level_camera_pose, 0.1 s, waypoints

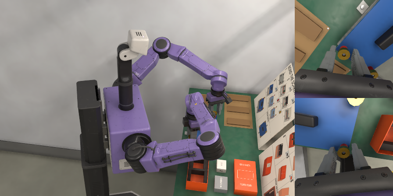R 214 1248 1392, 0 100 0, 19 0 -98, 38. L 351 1248 1577, 0 100 0, -94 -1 -35, 38. Base. Camera 1325, 0 59 81, 100 0 0
R554812598500600500519500402038 L588812644500600500406499465038 B500500500

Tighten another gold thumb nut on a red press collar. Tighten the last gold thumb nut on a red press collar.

R553812598500600500570500428038 L588812644500600500440500420038
